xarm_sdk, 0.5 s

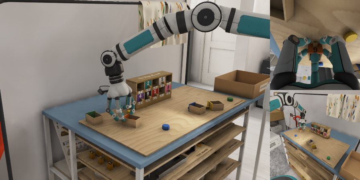R 691 170 42, -26 -2 -97, -75 -63 21, 42, tips 0 -35 147, 33 -11 147, 19 25 148, 12 -17 93, -28 -11 147. Base. Camera 83 1043 487, 51 -80 -30, -84 -54 1
arm.set_servo_cartesian([690.6, 169.9, 41.9, 167.6, 8.6, -51.8])
arm.set_gripper_position(228)
arm.move_thumb(0.0, -35.0, 147.0)
arm.move_index(32.7, -10.6, 146.9)
arm.move_middle(19.4, 24.7, 147.7)
arm.move_ring(12.3, -17.1, 93.1)
arm.move_little(-28.2, -10.5, 147.3)
base.move(0.0, 0.0, 0.0)

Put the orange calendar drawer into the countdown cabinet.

arm.set_servo_cartesian([686.5, 159.9, 84.6, 167.5, 8.9, -46.2])
arm.set_gripper_position(148)
arm.move_index(32.9, -10.5, 146.3)
arm.move_middle(7.2, 13.0, 141.2)
arm.move_ring(12.2, -17.1, 93.4)
arm.move_little(-13.8, -1.3, 140.4)
base.move(0.1, 0.0, 0.0)
